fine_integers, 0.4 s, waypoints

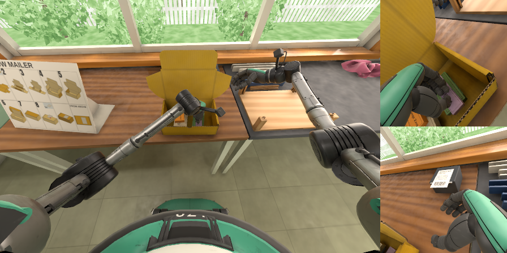R 663 -226 902, -14 80 -58, 99 10 -10, 52, tips 15 13 125, 21 80 125, 4 81 125, -12 81 121, -27 83 109. L 499 -42 824, -3 0 -100, -95 32 3, 6, tips 16 -39 122, 20 -59 123, 4 -60 123, -12 -65 122, -27 -68 110. Base. Head 0 48. Camera 126 -1 1295, 58 0 -82, 0 -100 0
66315,-22574,90195,-15792,-16557,-7021,5192,1478,1345,12480,2111,8021,12545,444,8054,12515,-1194,8129,12118,-2723,8257,10949,49865,-4222,82397,18180,-25350,-247,557,1578,-3893,12204,2048,-5870,12311,414,-6032,12336,-1227,-6512,12151,-2706,-6767,10960,0,0,0,-13,8387

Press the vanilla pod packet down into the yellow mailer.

66372,-22554,90214,-15795,-16558,-7015,5219,1521,1310,12478,2113,8040,12546,446,8056,12512,-1190,8043,12129,-2759,8258,10950,49579,-3964,80924,18157,-25312,-603,3054,1465,-2393,12503,2196,-7154,12678,334,-6915,12698,-1230,-6578,12154,-2709,-6747,10958,-26,14,4,-28,8388
